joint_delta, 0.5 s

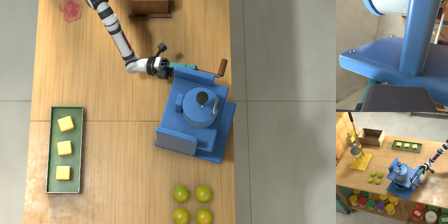R joints -80 83 57 112 98 -95, -24 689 198, -47 79 39, -18 34 -92, 23. Camera 487 1089 1954, -19 -20 -96, -71 71 -1

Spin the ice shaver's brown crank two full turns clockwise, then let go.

R502483523498485507515
